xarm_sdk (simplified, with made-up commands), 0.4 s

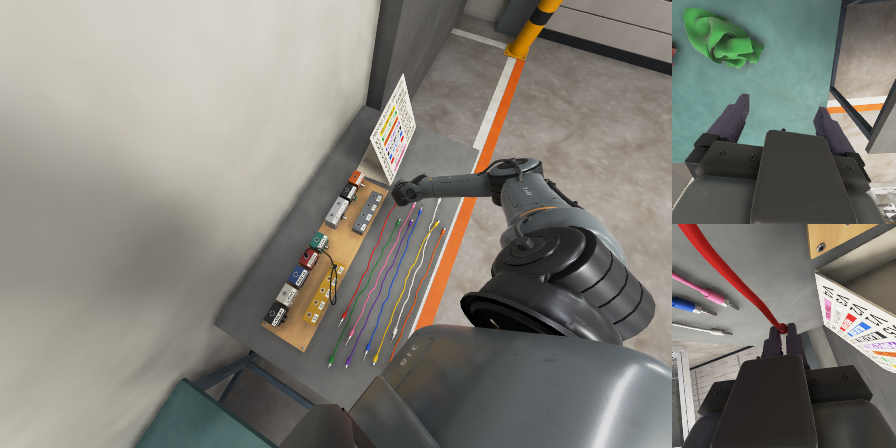R 348 -647 89, 18 -68 -71, 98 9 16, 12. L 166 627 222, 0 0 -100, 0 -100 0, 94. Base. Head -45 68. Camera 200 -40 976, 26 -26 -93, -71 -71 0
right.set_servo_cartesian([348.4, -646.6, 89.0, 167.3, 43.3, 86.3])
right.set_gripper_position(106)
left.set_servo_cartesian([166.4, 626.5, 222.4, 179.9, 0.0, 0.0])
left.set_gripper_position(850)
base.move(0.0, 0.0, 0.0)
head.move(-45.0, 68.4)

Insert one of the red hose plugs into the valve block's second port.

right.set_servo_cartesian([351.4, -628.4, 123.2, 161.9, 29.8, 72.7])
right.set_gripper_position(3)
left.set_servo_cartesian([166.4, 626.7, 222.6, 180.0, 0.0, 0.0])
base.move(-0.1, 0.1, 0.0)
